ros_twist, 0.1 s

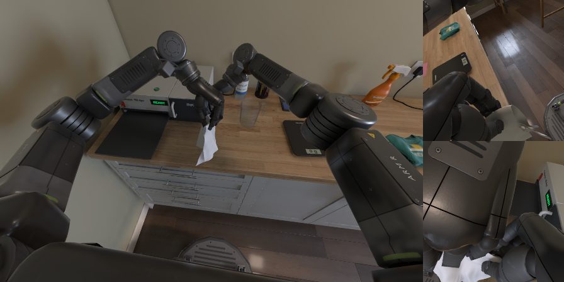R 494 77 1091, -45 0 -89, 10 99 -5, 0, tips 16 35 125, 25 49 125, 3 50 127, -13 47 122, -28 48 109. L 417 69 1134, -27 1 -96, -1 100 2, 0, tips 14 -37 124, 23 -51 125, 4 -51 126, -12 -47 121, -28 -49 109. Base. Head 8 50. Camera 70 12 1478, 63 9 -77, 14 -99 0

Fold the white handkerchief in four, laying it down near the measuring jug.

right_twist: {linear: {x: 0.057, y: 0.058, z: 0.006}, angular: {x: -0.05, y: -0.53, z: -0.03}}
right_gripper: {position: 0.000}
right_thumb: {thumb_x: 0.000, thumb_y: 0.000, thumb_z: 0.000}
right_index: {index_x: 0.000, index_y: 0.000, index_z: 0.000}
right_middle: {middle_x: 0.000, middle_y: 0.000, middle_z: 0.000}
right_ring: {ring_x: 0.000, ring_y: 0.000, ring_z: 0.000}
right_little: {little_x: 0.000, little_y: 0.000, little_z: 0.000}
left_twist: {linear: {x: 0.031, y: 0.054, z: -0.030}, angular: {x: -0.02, y: -0.51, z: -0.04}}
left_gripper: {position: 0.000}
left_thumb: {thumb_x: 0.000, thumb_y: 0.000, thumb_z: 0.000}
left_index: {index_x: 0.000, index_y: 0.000, index_z: 0.000}
left_middle: {middle_x: 0.000, middle_y: 0.000, middle_z: 0.000}
left_ring: {ring_x: 0.000, ring_y: 0.000, ring_z: 0.000}
left_little: {little_x: 0.000, little_y: 0.000, little_z: 0.000}
cmd_vel: {linear: {x: 0.000, y: 0.000}, angular: {z: 0.00}}
head: {pan: 0.00, tilt: 0.00}
